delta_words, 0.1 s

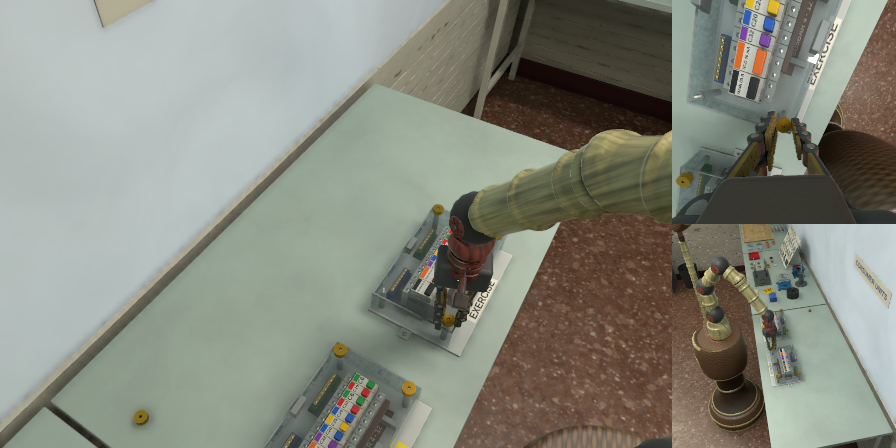R 219 890 570, 1 100 1, 98 0 -19, 23. Base. Camera 975, 0 74 67, 100 0 0

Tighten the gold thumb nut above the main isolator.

R right 0 cw 26 tipleft 1 close 8 B500500500
